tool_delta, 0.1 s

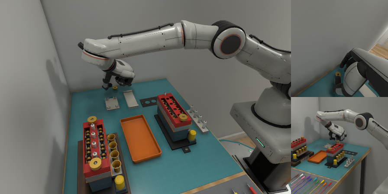R -147 435 690, -26 94 23, 67 0 74, 21, tips 24 37 155, 24 97 156, 9 62 106, -14 57 94, -30 55 85. Base. Camera 462, 1 59 81, 100 -1 0

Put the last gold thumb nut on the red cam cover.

R494500517t500500500i500499501m500500500l500500499 B500500500
